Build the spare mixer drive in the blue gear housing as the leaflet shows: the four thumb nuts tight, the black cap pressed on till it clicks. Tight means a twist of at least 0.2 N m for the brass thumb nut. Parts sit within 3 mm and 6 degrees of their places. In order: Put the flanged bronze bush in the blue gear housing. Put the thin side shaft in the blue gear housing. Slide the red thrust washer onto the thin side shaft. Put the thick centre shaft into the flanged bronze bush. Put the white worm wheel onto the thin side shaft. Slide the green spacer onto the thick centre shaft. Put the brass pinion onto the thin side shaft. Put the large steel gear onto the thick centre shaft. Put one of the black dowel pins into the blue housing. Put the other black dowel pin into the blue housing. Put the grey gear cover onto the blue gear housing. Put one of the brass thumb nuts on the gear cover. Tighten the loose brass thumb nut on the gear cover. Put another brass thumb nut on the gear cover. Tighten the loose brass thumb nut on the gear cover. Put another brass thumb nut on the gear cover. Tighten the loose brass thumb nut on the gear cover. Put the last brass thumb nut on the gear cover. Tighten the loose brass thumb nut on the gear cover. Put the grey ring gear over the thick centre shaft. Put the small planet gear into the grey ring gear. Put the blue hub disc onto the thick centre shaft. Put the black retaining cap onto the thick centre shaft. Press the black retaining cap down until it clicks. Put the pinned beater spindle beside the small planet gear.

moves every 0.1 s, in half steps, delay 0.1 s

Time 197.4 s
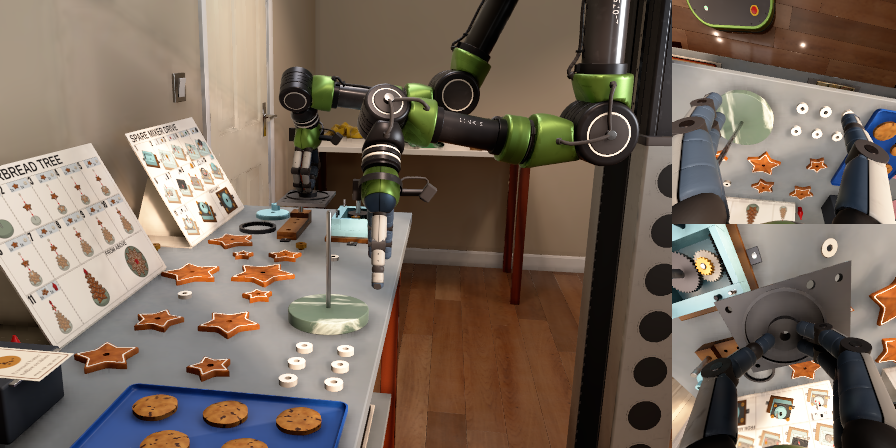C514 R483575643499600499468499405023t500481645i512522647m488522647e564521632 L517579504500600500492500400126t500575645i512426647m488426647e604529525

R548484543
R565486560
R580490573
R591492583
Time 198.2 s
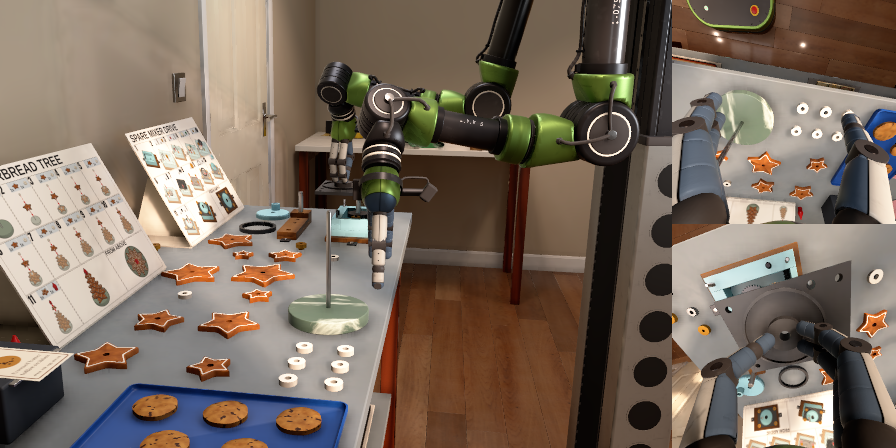C514 R503572663499600499468498405023t500481645i512522647m488522647e583527637 L517579504500600500492500400126t500575645i512426647m488426647e604529525

R554516546
R532520528
R516520512
R507516505
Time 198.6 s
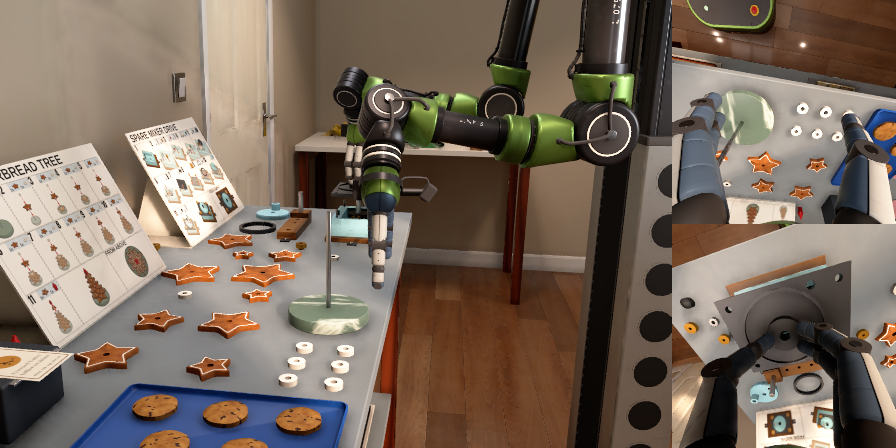C514 R513576672499600499468499405023t500481645i512522647m488522647e592528637 L517579504500600500492500400126t500575645i512426647m488426647e604529525

R503510500
hold
hold
hold
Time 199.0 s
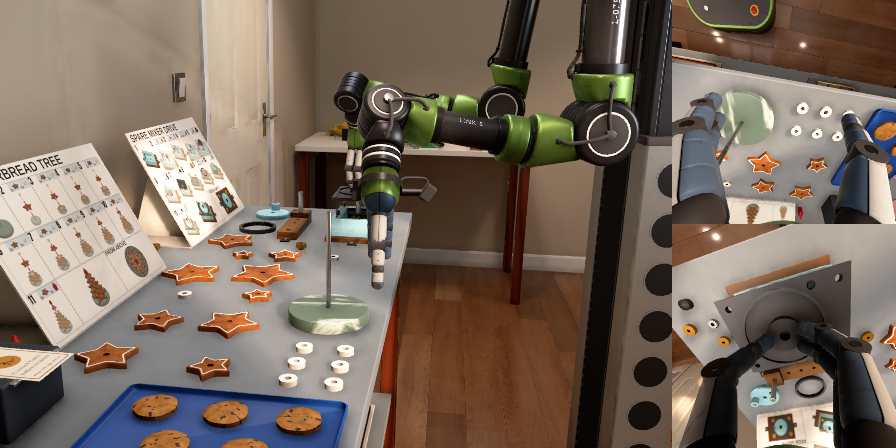C514 R513578672499600499468499405023t500481645i512522647m488522647e592528637 L517579504500600500492500400126t500575645i512426647m488426647e604529525

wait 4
R502498499
R503500497
R503502497
R504504499
R503504500
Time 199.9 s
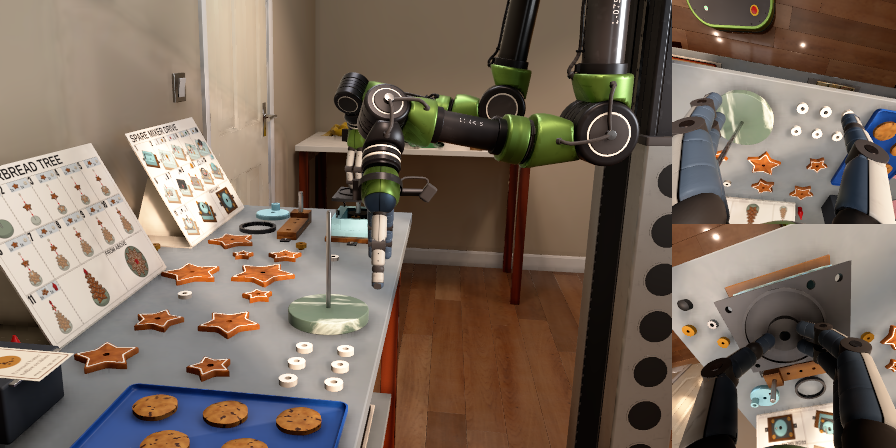C514 R513579672499600499468499405023t500481645i512522647m488522647e592528637 L517579504500600500492500400126t500575645i512426647m488426647e604529525

R503504500
hold
R502500499
hold
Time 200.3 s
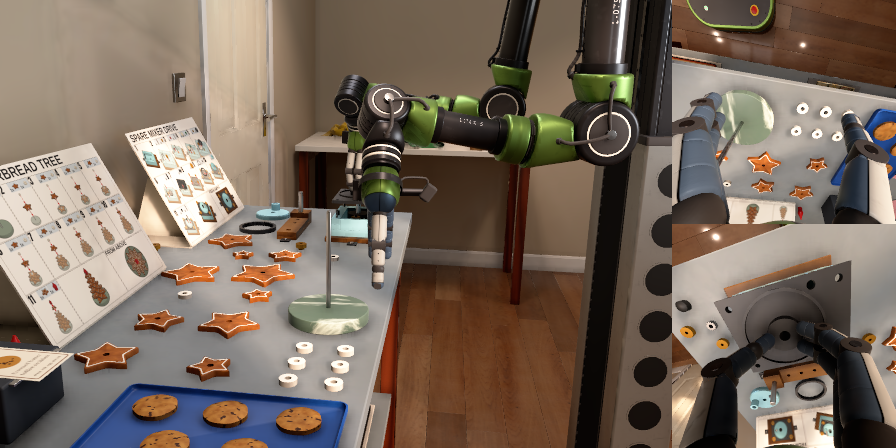C514 R513580672500600499468499405023t500481645i512522647m488522647e592528637 L517579504500600500492500400126t500575645i512426647m488426647e604529525

hold
hold
R502500499
R502506499
R502510499
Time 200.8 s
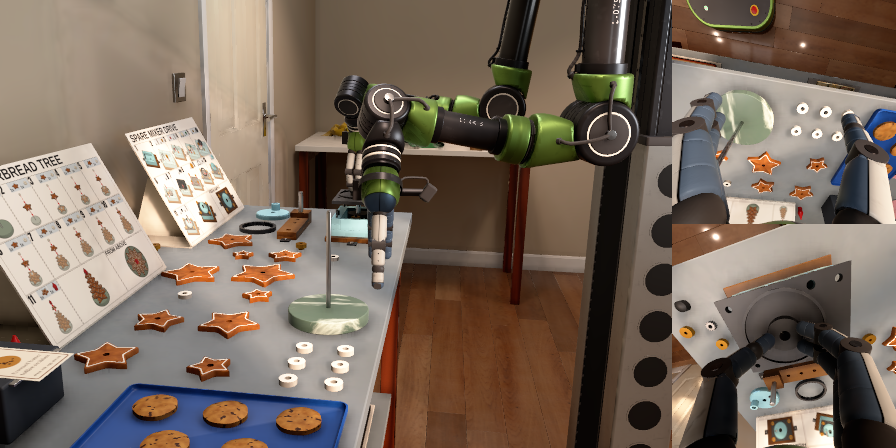C514 R513580672499600499468499405023t500481645i512522647m488522647e592528637 L517579504500600500492500400126t500575645i512426647m488426647e604529525

R502514499
R503514500
R503514500
R503512500
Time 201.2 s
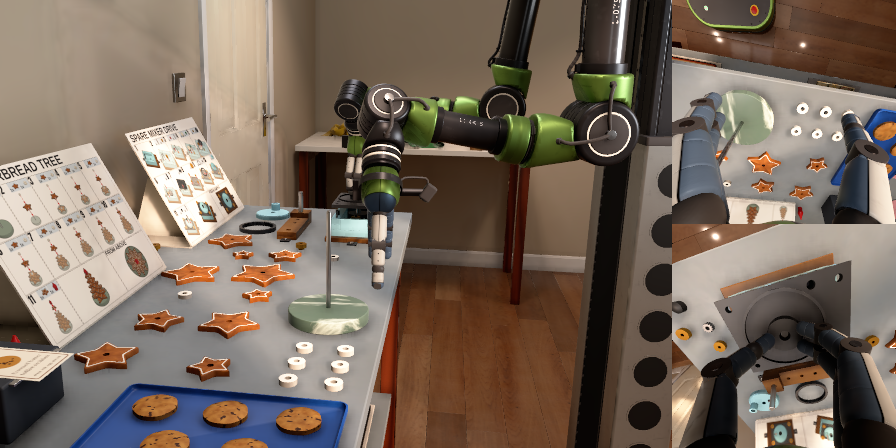C514 R513583672499600499468499405023t500481645i512522647m488522647e592528637 L517579504500600500492500400126t500575645i512426647m488426647e604529525

R502508499
R502504499
hold
hold
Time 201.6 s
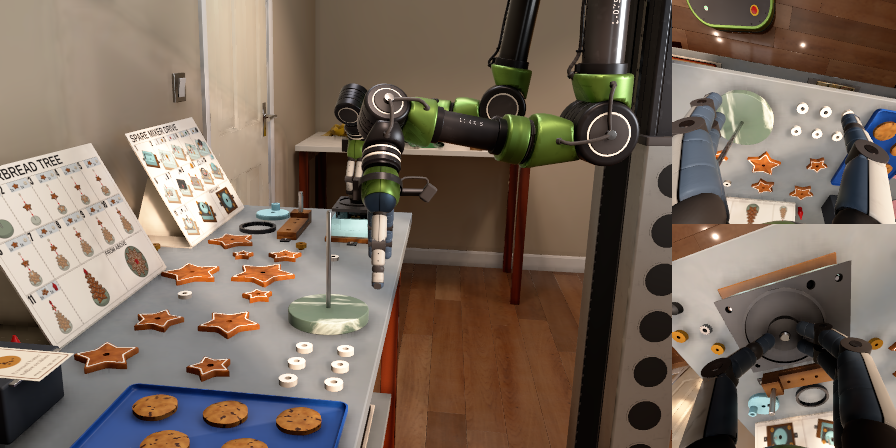C514 R513585672499600499468499405023t500481645i512522647m488522647e592528637 L517579504500600500492500400126t500575645i512426647m488426647e604529525

hold
R503502500
R503508500
R503514500
R502516499
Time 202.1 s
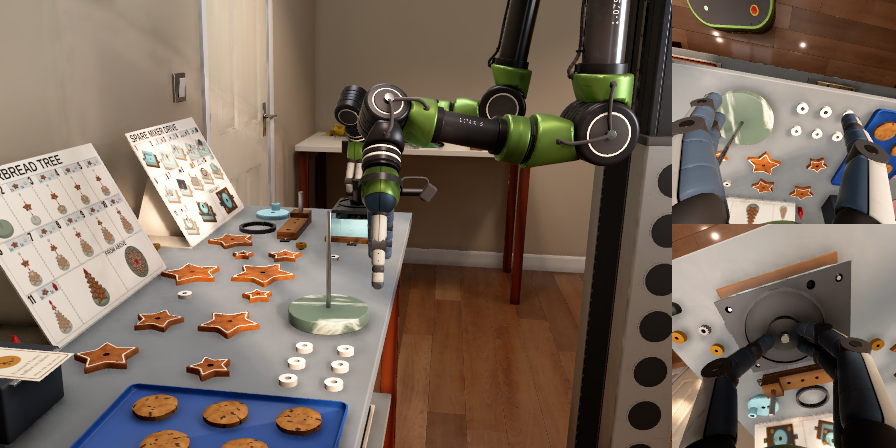C514 R513586672499600499468499405023t500481645i512522647m488522647e592528637 L517579504500600500492500400126t500575645i512426647m488426647e604529525

R502514499
R502510499
hold
hold
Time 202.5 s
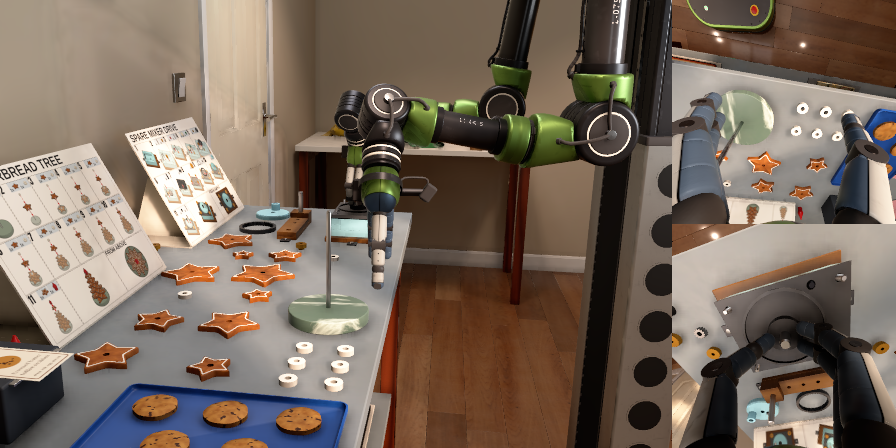C514 R513589672499600499468499405023t500481645i512522647m488522647e592528637 L517579504500600500492500400126t500575645i512426647m488426647e604529525

hold
R503498500
hold
hold
R502500499t500521491i500484494m500482494
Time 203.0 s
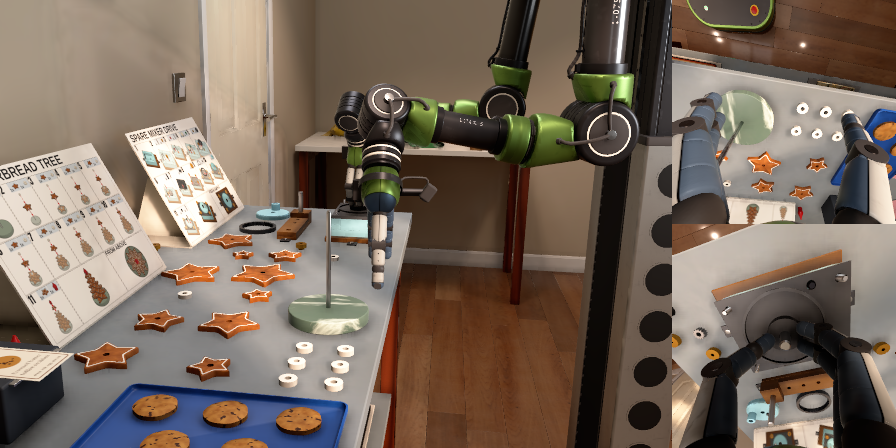C514 R513589672499600499468499405023t500481645i512522647m488522647e592528637 L517579504500600500492500400126t500575645i512426647m488426647e604529525

Rt500509496i500492497m500491497
Rt500496499i500502499m500501499
Rt500491500i500505500m500505500
Rt500490501i500506500m500506500
Rt500493501
Ri500502500m500502500
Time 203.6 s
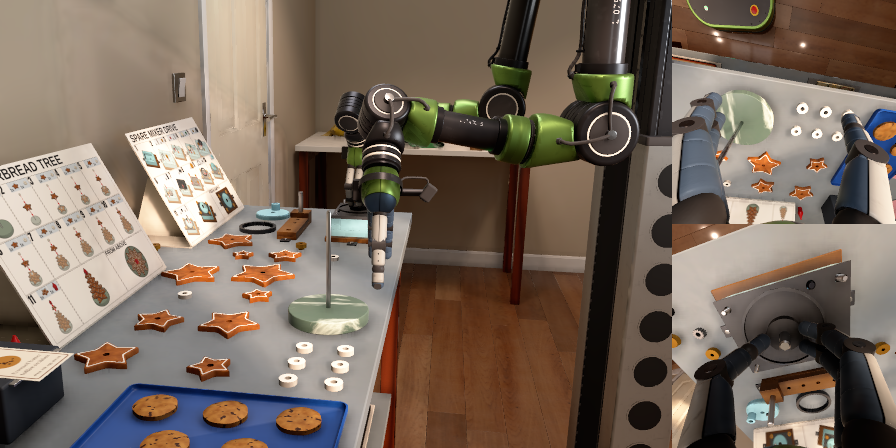C514 R513589672499600499468499405034t500474645i512525647m488525647e592528637 L517579504500600500492500400126t500575645i512426647m488426647e604529525

hold
R503496500
R503492500
R503482500
R503472500
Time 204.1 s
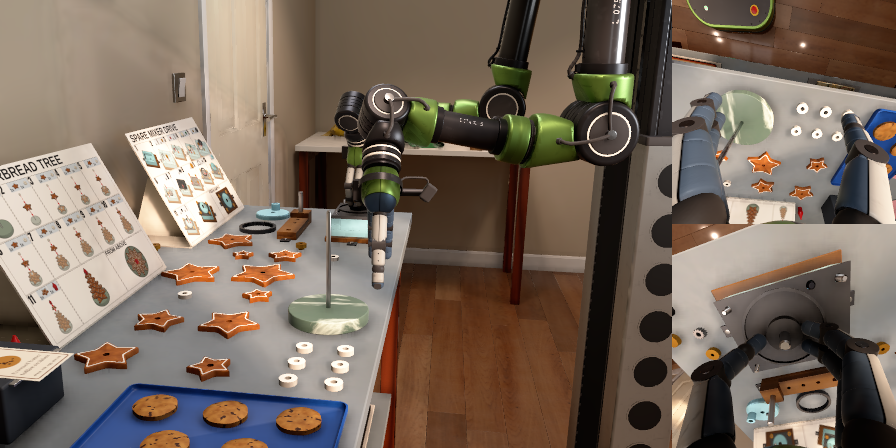C514 R513589672499600499468499405038t500471646i512527647m488527647e592528637 L517579504500600500492500400126t500575645i512426647m488426647e604529525

R502464499
R502460499
R502466499
R503474500
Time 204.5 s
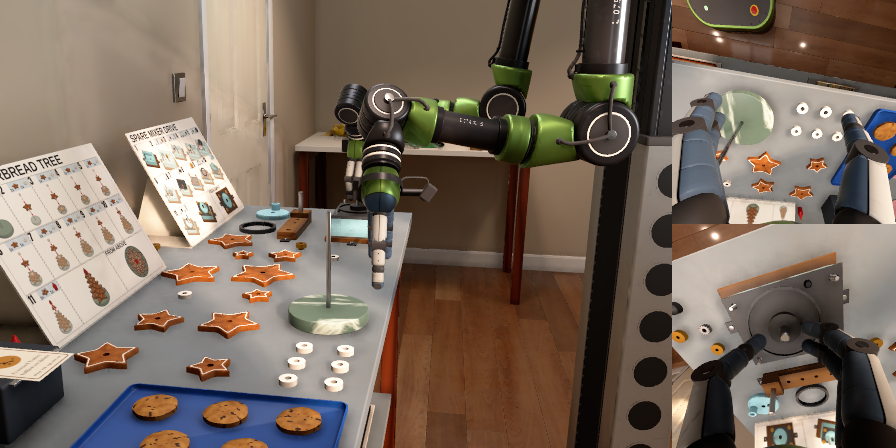C514 R513584672499600499468499405038t500471646i512527647m488527647e592528637 L517579504500600500492500400126t500575645i512426647m488426647e604529525

hold
R503492500
hold
hold
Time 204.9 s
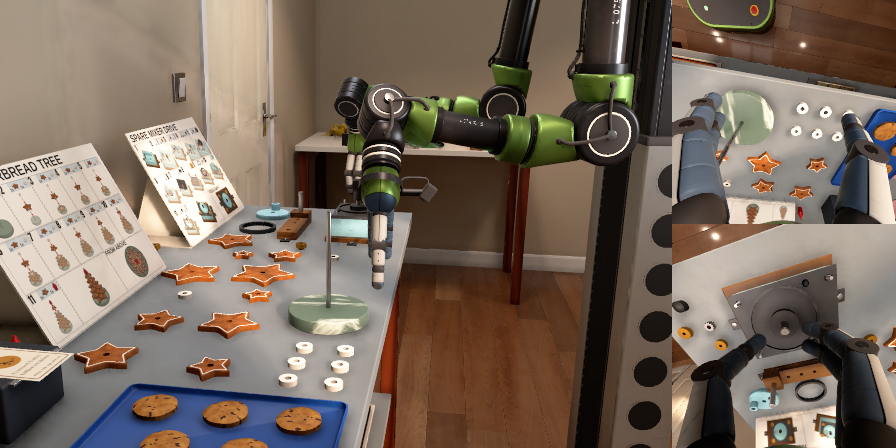C514 R513581672499600499468499405038t500471646i512527647m488527647e592528637 L517579504500600500492500400126t500575645i512426647m488426647e604529525

hold
R502494509t500503500i500498500m500498500
R500490521t500507498i500495499m500495499
R498488544t500503499i500498499m500498499
R496492565t500499500i500499500m500499500
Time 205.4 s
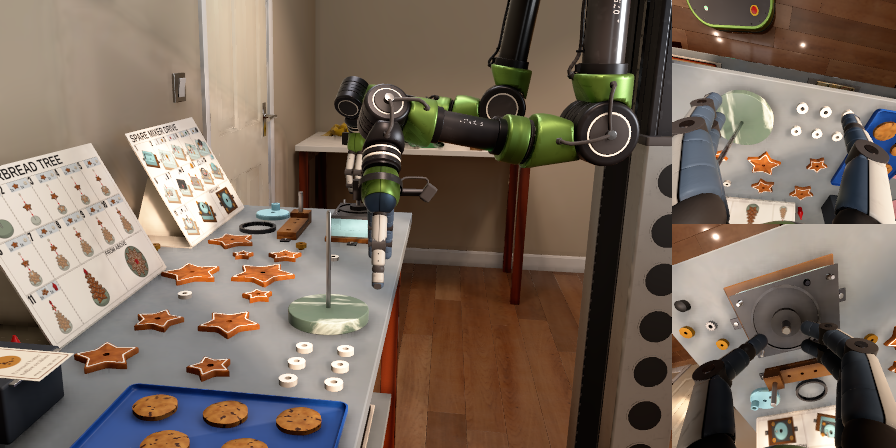C514 R513580673499600499468499405034t500474645i512525646m488525647e592528637 L517579504500600500492500400126t500575645i512426647m488426647e604529525

R495498589t500498501i500501501
R494508609m500501501
R493518623503500500500
R493528629
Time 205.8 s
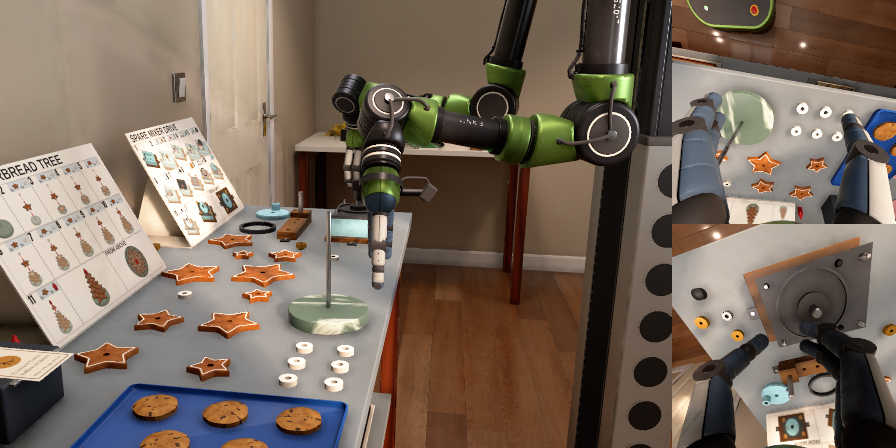C514 R512580686499600499468499405034t500474645i512525647m488525647e588528640 L517579504500600500492500400126t500575645i512426647m488426647e604529525

R495540622
R496548607
R498554576
R500554548503500500500
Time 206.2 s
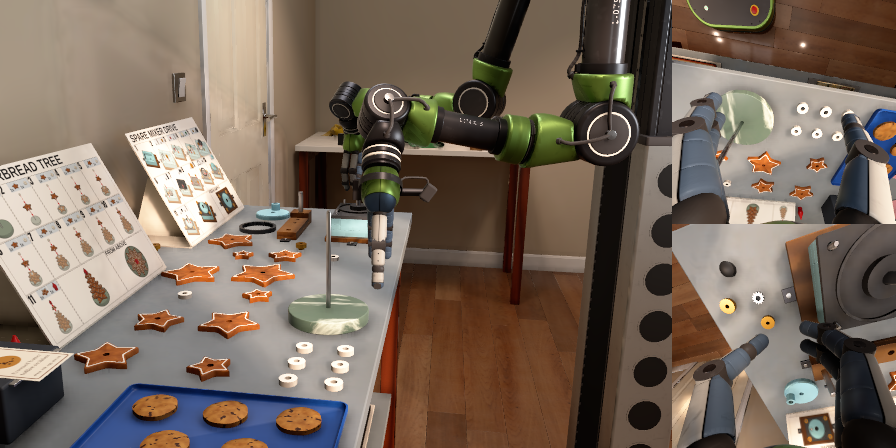C514 R511586706500600499468499405034t500474645i512525647m488525647e581526647 L517579504500600500492500400126t500575645i512426647m488426647e604529525

R501546523
R501536510
R501522502
R502512499
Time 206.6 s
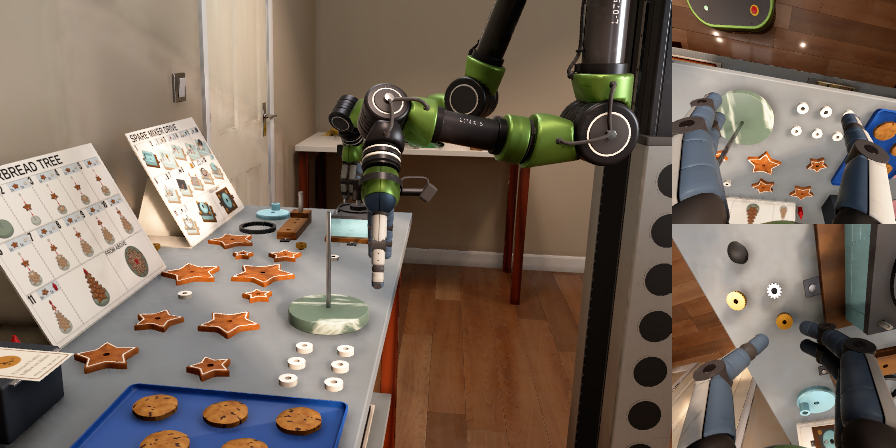C514 R510594712500600500467500405034t500474645i512525647m488525647e577524650 L517579504500600500492500400126t500575645i512426647m488426647e604529525

R502506499
hold
hold
hold
